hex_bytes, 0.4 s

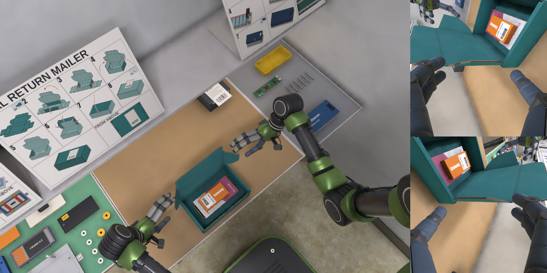R 93 1070 419, -78 47 -42, -47 -88 -10, 97, tips 0 -58 145, 12 56 147, -12 57 146. L -166 1070 208, 57 47 67, -19 88 -44, 97, tips 0 57 146, 12 -56 147, -12 -57 147. Base. Camera 2052, -4 91 41, 100 4 0

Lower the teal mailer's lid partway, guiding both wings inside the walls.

7878CA82A7DB6C39E73A980080080080080080080080080078E74182C8126AF6303CE800800800800800800800800800800800800
